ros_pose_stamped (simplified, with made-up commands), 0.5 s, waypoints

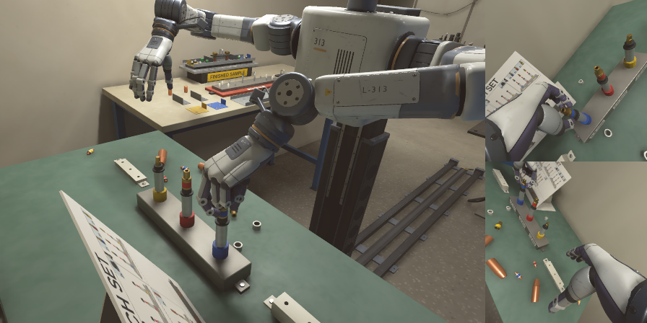R 465 -302 231, 0 0 -100, 86 50 0, 96, tips 15 -12 123, 21 106 124, 4 106 125, -13 107 122, -28 104 102. L 573 127 152, -1 0 -100, -95 33 0, 20, tips 15 -29 125, 24 -64 126, 6 -64 125, -10 -40 65, -22 -40 59. Base. Camera 879 488 502, -60 -64 -48, -75 66 7
right_pose: {position: {x: 0.4650, y: -0.3016, z: 0.2310}, orientation: {x: -0.498, y: -0.867, z: 0.000, w: 0.001}}
right_gripper: {position: 0.0960}
right_thumb: {thumb_x: 0.0150, thumb_y: -0.0121, thumb_z: 0.1230}
right_index: {index_x: 0.0211, index_y: 0.1057, index_z: 0.1242}
right_middle: {middle_x: 0.0040, middle_y: 0.1064, middle_z: 0.1253}
right_ring: {ring_x: -0.0125, ring_y: 0.1068, ring_z: 0.1216}
right_little: {little_x: -0.0281, little_y: 0.1044, little_z: 0.1022}
left_pose: {position: {x: 0.5729, y: 0.1266, z: 0.1517}, orientation: {x: 0.580, y: -0.814, z: 0.000, w: 0.003}}
left_gripper: {position: 0.0203}
left_thumb: {thumb_x: 0.0147, thumb_y: -0.0289, thumb_z: 0.1248}
left_index: {index_x: 0.0242, index_y: -0.0643, index_z: 0.1255}
left_middle: {middle_x: 0.0058, middle_y: -0.0641, middle_z: 0.1249}
left_ring: {ring_x: -0.0095, ring_y: -0.0395, ring_z: 0.0649}
left_little: {little_x: -0.0217, little_y: -0.0396, little_z: 0.0592}
base: {forward: 0.0000, left: 0.0000, turn_left: 0.000}

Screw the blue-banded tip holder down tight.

right_pose: {position: {x: 0.4648, y: -0.3018, z: 0.2309}, orientation: {x: -0.500, y: -0.866, z: 0.000, w: 0.000}}
right_thumb: {thumb_x: 0.0149, thumb_y: -0.0120, thumb_z: 0.1231}
right_index: {index_x: 0.0211, index_y: 0.1056, index_z: 0.1242}
right_middle: {middle_x: 0.0039, middle_y: 0.1063, middle_z: 0.1253}
right_ring: {ring_x: -0.0126, ring_y: 0.1067, ring_z: 0.1216}
right_little: {little_x: -0.0281, little_y: 0.1043, little_z: 0.1022}
left_pose: {position: {x: 0.5749, y: 0.1250, z: 0.1512}, orientation: {x: 0.917, y: -0.400, z: -0.001, w: 0.000}}
left_gripper: {position: 0.0201}
left_thumb: {thumb_x: 0.0149, thumb_y: -0.0294, thumb_z: 0.1244}
left_index: {index_x: 0.0242, index_y: -0.0637, index_z: 0.1256}
left_middle: {middle_x: 0.0058, middle_y: -0.0638, middle_z: 0.1248}
left_ring: {ring_x: -0.0096, ring_y: -0.0401, ring_z: 0.0653}
left_little: {little_x: -0.0207, little_y: -0.0386, little_z: 0.0591}
base: {forward: 0.0003, left: 0.0000, turn_left: 0.000}
